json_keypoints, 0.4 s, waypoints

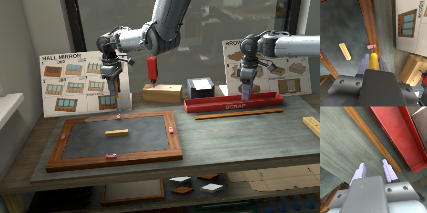R 304 -158 133, 0 0 -100, 64 -77 0, 51. L 568 326 162, 0 0 -100, 73 -68 0, 27. Base. Camera -547 589 671, 82 -34 -47, -41 -91 -6
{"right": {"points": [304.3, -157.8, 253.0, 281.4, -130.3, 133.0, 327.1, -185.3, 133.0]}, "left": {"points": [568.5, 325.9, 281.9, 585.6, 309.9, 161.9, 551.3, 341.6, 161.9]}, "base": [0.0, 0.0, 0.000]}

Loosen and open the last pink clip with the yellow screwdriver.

{"right": {"points": [304.6, -157.8, 253.1, 281.7, -130.3, 133.1, 327.4, -185.3, 133.1]}, "left": {"points": [565.2, 325.3, 271.9, 573.9, 320.5, 151.9, 556.0, 329.5, 151.9]}}
